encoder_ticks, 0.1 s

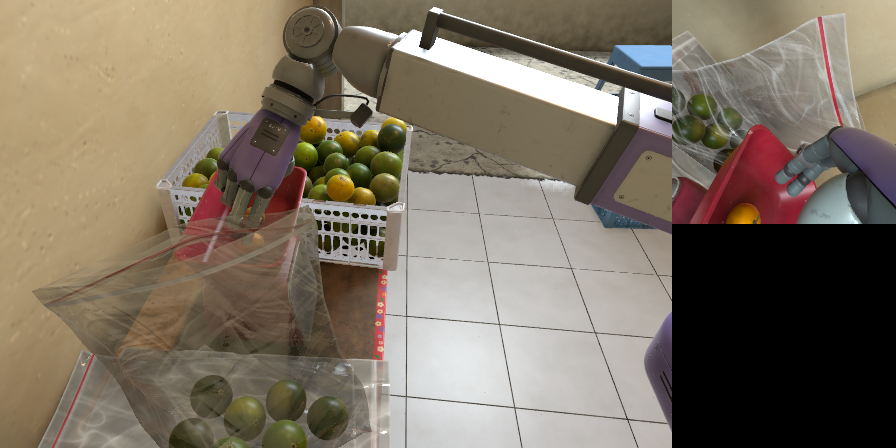R joints -71 100 212 40 -87 -104, 176 721 236, 6 34 -94, -99 17 0, 51, tips 15 15 122, 23 82 123, 6 80 123, -9 31 77, -18 32 68. Torso joints 446. Camera -317 555 627, 78 9 -62, 12 -99 0
1243,3181,212,2498,1057,866,51,15,15,122,23,82,123,6,80,123,-9,31,77,-18,32,68,446

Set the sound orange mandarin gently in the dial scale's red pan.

1245,3224,207,2499,1022,891,65,15,7,122,24,88,123,6,88,123,-9,32,78,-18,32,69,446
